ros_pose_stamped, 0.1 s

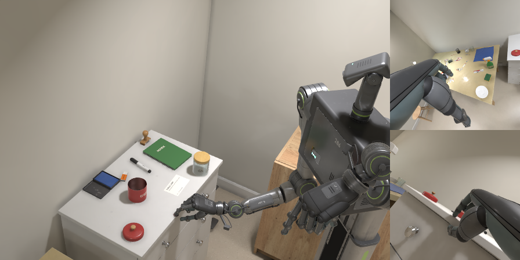R 586 -260 -7, 79 -19 -59, 57 -15 81, 14, tips 18 35 147, 19 79 149, 7 53 79, -12 50 70, -26 49 63. L 442 407 654, 0 0 -100, -100 0 0, 83, tips 18 13 147, 18 -124 147, 7 -52 88, -12 -47 79, -25 -47 71. Camera 980 1056 1521, -25 -76 -60, -96 26 7
right_pose: {position: {x: 0.5859, y: -0.2597, z: -0.0065}, orientation: {x: 0.704, y: 0.547, z: 0.282, w: 0.355}}
right_gripper: {position: 0.0137}
right_thumb: {thumb_x: 0.0185, thumb_y: 0.0345, thumb_z: 0.1471}
right_index: {index_x: 0.0188, index_y: 0.0790, index_z: 0.1486}
right_middle: {middle_x: 0.0073, middle_y: 0.0529, middle_z: 0.0785}
right_ring: {ring_x: -0.0118, ring_y: 0.0499, ring_z: 0.0700}
right_little: {little_x: -0.0256, little_y: 0.0487, little_z: 0.0633}
left_pose: {position: {x: 0.4419, y: 0.4072, z: 0.6535}, orientation: {x: 0.708, y: -0.707, z: 0.000, w: 0.001}}
left_gripper: {position: 0.0830}
left_thumb: {thumb_x: 0.0180, thumb_y: 0.0129, thumb_z: 0.1469}
left_index: {index_x: 0.0180, index_y: -0.1238, index_z: 0.1474}
left_middle: {middle_x: 0.0071, middle_y: -0.0519, middle_z: 0.0884}
left_ring: {ring_x: -0.0120, ring_y: -0.0475, ring_z: 0.0788}
left_little: {little_x: -0.0254, little_y: -0.0465, little_z: 0.0713}

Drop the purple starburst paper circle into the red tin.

right_pose: {position: {x: 0.5863, y: -0.2597, z: -0.0050}, orientation: {x: 0.702, y: 0.546, z: 0.284, w: 0.358}}
right_gripper: {position: 0.0090}
right_thumb: {thumb_x: 0.0185, thumb_y: 0.0375, thumb_z: 0.1461}
right_index: {index_x: 0.0188, index_y: 0.0750, index_z: 0.1476}
right_middle: {middle_x: 0.0073, middle_y: 0.0519, middle_z: 0.0795}
right_ring: {ring_x: -0.0119, ring_y: 0.0502, ring_z: 0.0699}
right_little: {little_x: -0.0256, little_y: 0.0487, little_z: 0.0643}
left_pose: {position: {x: 0.4420, y: 0.4073, z: 0.6535}, orientation: {x: 0.708, y: -0.707, z: 0.000, w: 0.001}}
left_gripper: {position: 0.0832}
left_thumb: {thumb_x: 0.0179, thumb_y: 0.0126, thumb_z: 0.1470}
left_index: {index_x: 0.0187, index_y: -0.1241, index_z: 0.1474}
left_middle: {middle_x: 0.0071, middle_y: -0.0515, middle_z: 0.0891}
left_ring: {ring_x: -0.0120, ring_y: -0.0475, ring_z: 0.0792}
left_little: {little_x: -0.0250, little_y: -0.0465, little_z: 0.0714}
